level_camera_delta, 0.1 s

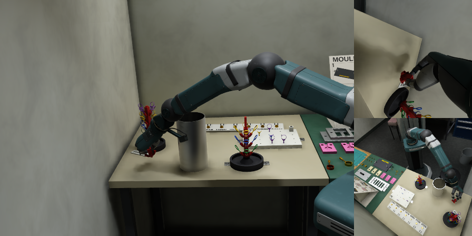R -150 592 1341, -3 65 76, -90 31 -31, 3, tips 15 34 124, 16 60 125, 6 44 67. Base. Camera 653, -3 34 94, 100 8 0

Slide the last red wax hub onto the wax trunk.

R521442502499505504497t500504499i501496499m500500498 B500500500
